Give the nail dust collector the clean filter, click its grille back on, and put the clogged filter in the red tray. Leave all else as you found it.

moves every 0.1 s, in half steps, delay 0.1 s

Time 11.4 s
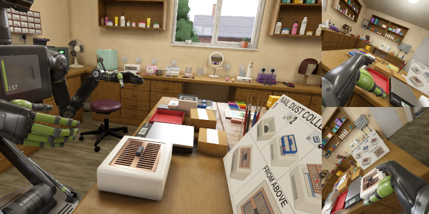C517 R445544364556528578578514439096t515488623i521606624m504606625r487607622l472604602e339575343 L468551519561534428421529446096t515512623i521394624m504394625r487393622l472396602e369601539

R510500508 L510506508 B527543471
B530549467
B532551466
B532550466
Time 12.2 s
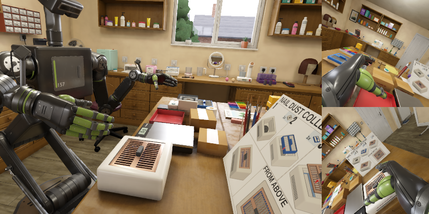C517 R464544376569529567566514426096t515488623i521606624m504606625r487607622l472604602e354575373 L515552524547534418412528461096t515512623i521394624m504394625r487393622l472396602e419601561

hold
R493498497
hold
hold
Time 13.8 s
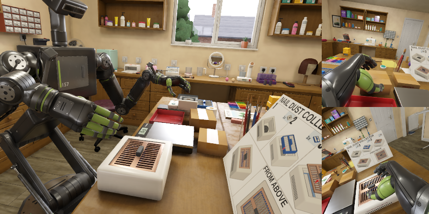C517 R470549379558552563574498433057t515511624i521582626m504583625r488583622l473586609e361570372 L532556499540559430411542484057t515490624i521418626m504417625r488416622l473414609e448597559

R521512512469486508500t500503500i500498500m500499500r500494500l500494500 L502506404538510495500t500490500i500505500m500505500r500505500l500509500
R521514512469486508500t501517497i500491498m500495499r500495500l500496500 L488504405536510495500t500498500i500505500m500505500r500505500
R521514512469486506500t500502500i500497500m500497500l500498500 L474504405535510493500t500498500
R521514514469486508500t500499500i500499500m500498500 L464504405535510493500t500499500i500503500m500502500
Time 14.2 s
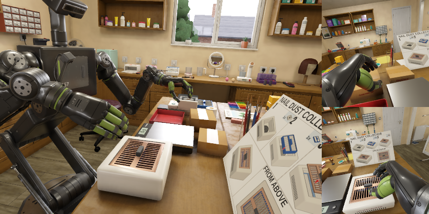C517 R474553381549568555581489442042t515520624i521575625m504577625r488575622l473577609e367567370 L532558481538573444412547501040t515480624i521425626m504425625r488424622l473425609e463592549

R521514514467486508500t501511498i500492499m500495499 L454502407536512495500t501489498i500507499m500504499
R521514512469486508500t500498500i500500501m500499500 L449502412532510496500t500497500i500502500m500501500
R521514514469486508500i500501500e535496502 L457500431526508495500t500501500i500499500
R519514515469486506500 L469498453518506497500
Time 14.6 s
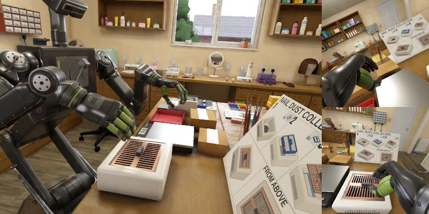C517 R479558383538584540588481457028t516527623i521569625m504572625r488573622l473575609e374564369 L522560459538585464415547522030t516475624i521431625m504429625r488427622l473425609e471588534

R521514516469484506500i500502500 L481500477510504500500
R521514516469486508500t500499501 L493498495t500501500i500499500
R519512517469486508500
R517512515471488507500
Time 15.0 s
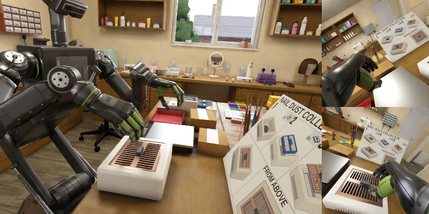C517 R484562386529593523593478472036t515521624i521573626m504573625r488573622l473575609e381562369 L519560455538587469416546527035t515479624i521428625m504428625r488427622l473425609e473586527

R514510512476490504500
R510506508484492503500
R505502503
hold
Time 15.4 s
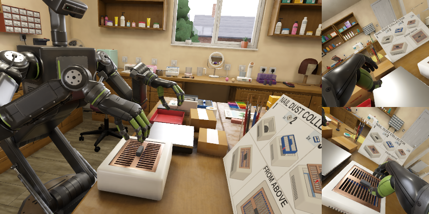C517 R486565387524597510596478483036t515521625i521573626m504573625r488573622l473575609e386560370 L519560455538587469416546527035t515479624i521428625m504428625r488427622l473425609e473586527

R498498502
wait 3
R498496502
R499496504
hold
R498496502
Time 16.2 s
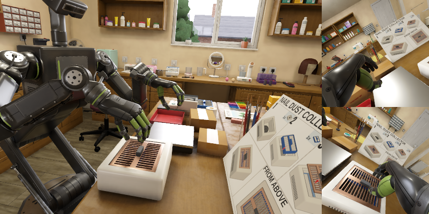C517 R486565387524596510596478482036t515521625i521573626m504573625r488573622l473575609e387560370 L519560455538587469416546527035t515479624i521428625m504428625r488427622l473425609e473586528

hold
hold
R509516504500500510500t500505499i500497499m500499500r500495500l500496500
R518536507500500520500t501517496i500491498m500496499
R520544508500502520500t500507499i500497500m500499500r500496500
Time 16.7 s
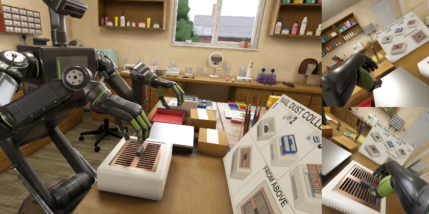C517 R487566387521597510597481482035t515522625i521572625m504572625r488572622l473574609e388560370 L519560455538587469416546527035t515479624i521428625m504428625r488427622l473425609e473586528

R513546506499502516500t501517495i500491498m500495498
R505540503t500498501i500501500m500499500e510516512
R500532502500500502500t501509498i500494499m500496500
Rt500495502i500503501m500502501r500496500l500496500
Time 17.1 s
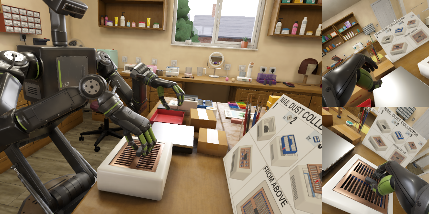C517 R490576388510599510598492482015t516536621i521564624m504568624r488568622l473571609e393561372 L519560455538587469416546527035t515479624i521428625m504428625r488427622l473425609e473586528

R500506500t499491502i500503501m500500501r500501500l500499500
Rt499489502m500500501r500501500
Rt499487503l500502500
Rt499491503i500497501m500496501r500495500l500495500
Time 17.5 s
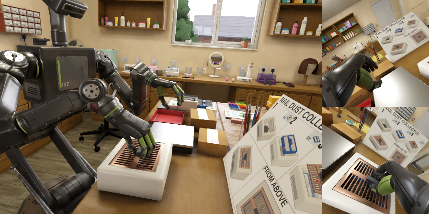C517 R490578388510599510598492482019t516533622i521567625m504568625r488568622l473569609e393562373 L519560455538587469416546527035t515479624i521428625m504428625r488427622l473425609e473586528

R496502503t499493502m500496500l500495500
R496502503t499494501i500496500m500495500r500495500l500495500
R496502501i500493500m500494500r500494500l500495500
Rm500495500r500495500l500495500
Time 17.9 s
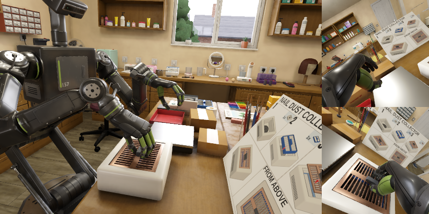C517 R490577388510599510598492482017t515532623i521564626m504564625r488563622l472565609e393562373 L519560455538587469416546527035t515479624i521428625m504428625r488427622l473425609e473586528

Ri500494500m500495500r500494500l500494500
Ri500493500m500494500r500494500l500494500
Ri500498500m500494500r500494500l500494500
Ri500499499m500496499r500494500l500494500
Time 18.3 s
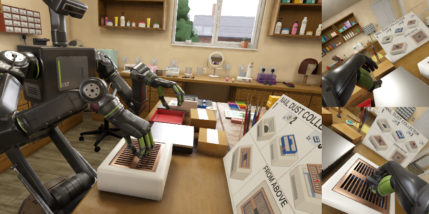C517 R490577388510599510598492482015t515528624i521559626m504559626r488557622l472558609e393562373 L519560455538587469416546527035t515479624i521428625m504428625r488427622l473425609e473586528

Rt502516496i499489495m500495497l500497500
Rt504533488i499480492m500491495
Rt506543479i498474488m501487493
Rt505537481
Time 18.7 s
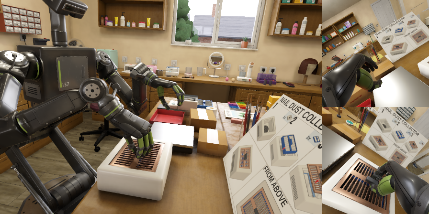C517 R490577388510599510598492482009t516533623i522557626m504557625r488551622l472553609e393562373 L519560455538587469416546527035t515479624i521428625m504428625r488427622l473425609e473586528

Rt504538480i495472487m501485494r500498500l500498500
R496500503t504537480i497471486m500485493
R496496503i497471486
R496490503
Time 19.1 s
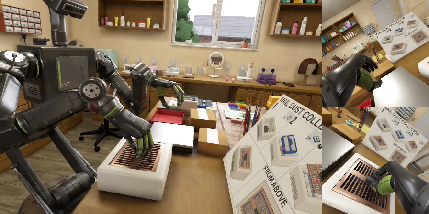C517 R490577388510599510598492482007t515535623i521557626m504558626r487549622l472552610e393562373 L519560455538587469416546527035t515479624i521428625m504428625r488427622l473425609e473586528

R496486501
R496482501 L496496503
R496478501
R496482503
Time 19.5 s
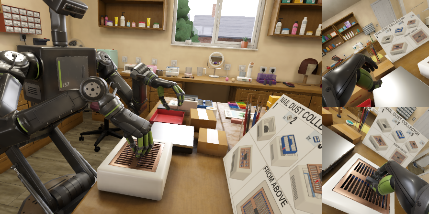C517 R490576388510599511598493482007t515535623i521557626m502557626r488549622l472551609e393562373 L519560455538587469416546527035t515479624i521428625m504428625r488427622l473425609e473586528

R498486502
R500484502
R500482500
R498484502
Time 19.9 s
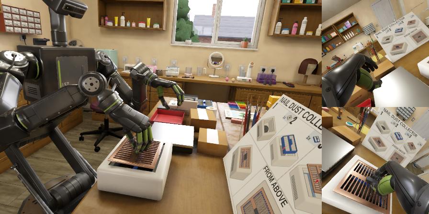C517 R490573388510599510598493482007t515534623i521557626m502557626r488549622l472551609e394560372 L519560455538587469416546527035t515479624i521428625m504428625r488427622l473425609e473586528

R498490502
hold
hold
R498476500t505535482i498473487m502487494
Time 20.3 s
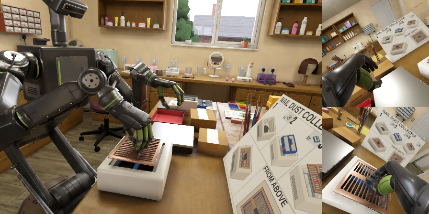C517 R490571388509599510598493482007t515534623i521557626m502557626r488549622l472551609e395559372 L519560455538587469416546527035t515479624i521428625m504428625r488427622l473425609e473586528

R497454493498500498500t504528488i498477490m502489495 L498498498
R490444469491504496500t503522491i498480492m502490496 L491498483500498502500
R485450444486508490500t503519493i499482493m502491496 L481498463501498504500e504490465
R479468421481510485500t503517494i500484493m501492496e462494483 L469498441503496506500e520472456
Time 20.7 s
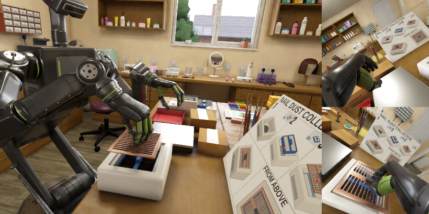C517 R489564385511599507598491481008t515534623i520557627m503557626r488549622l472551609e395555370 L518560453537587469415546527035t515479624i521428625m504428625r488427622l473425609e473585526

R476488407479512484500t502515495i503484494m500495498 L459500422503496507500e534454451
R476500403478514482500t501515495i499486494m500496498 L455500413504496509500e533444439
R478500402476514482500t501514495i499487495 L455500413504494511500e512454422
R478500404476512482500t501514496i500488495e440492485 L455500413504494511500e487468411
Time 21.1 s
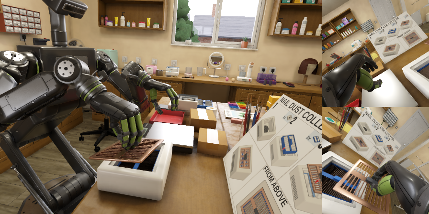C517 R485560368521598493594478476009t515532624i520556626m504556626r488549622l472551609e384555367 L512561440534590472413541526035t515479624i521428625m504428625r488427622l473425609e478577514

R478498404476512482500t502513496e438484485 L455500411504494509500e477468409
R476498407477514484500i500489496m500497499 L455500411504496509500e487452419
R480500416479512484500 L455500411504496509500e497436429
R486500434483510487500t502513496e467494496 L455500413504494509500e495426432
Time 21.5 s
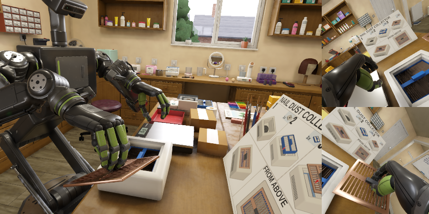C517 R480560342533590472587459472009t514531624i521555626m504556626r488549622l472551609e372553364 L501562417527593477408532522035t515479624i521428625m504428625r488427622l473425609e476568496

R489498453488506492500t502514496e475484495 L456502415504494509500e488422433
R494496477493504495500i499490496e487488496 L457510421504496509500e481428441
R497496496t502513496 L463520432501498508500e478440449
L477530455501498506500e484462470
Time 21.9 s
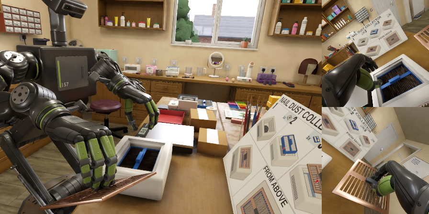C517 R478561330537585462582451472009t515531624i521555626m504556626r488549622l472551609e367551363 L491563398522596482405525519035t515479624i521428625m504428625r488427622l473425609e473552481

L488532480e493482487
L495520495e500496500
hold
hold
